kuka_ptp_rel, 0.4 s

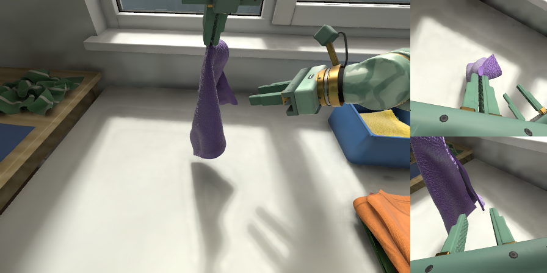R joints 107 51 -89 110 -96 34 -11, 609 -75 209, 43 77 -47, 87 -50 -1, 36. L joints 150 5 -111 76 144 -104 110, 598 35 332, 38 16 -91, 27 -96 -6, 4. Torso joints 169. Base. Head 6 46. Camera 228 8 461, 69 7 -72, 10 -99 0

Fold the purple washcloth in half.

R: PTP_REL {A1 -0.41, A2 -1.32, A3 -0.18, A4 -1.18, A5 -0.51, A6 -0.42, A7 0.33}
L: PTP_REL {A1 -0.06, A2 0.03, A3 -0.01, A4 -0.04, A5 -0.04, A6 0.02, A7 -0.06}
L: GRIP(6.1)
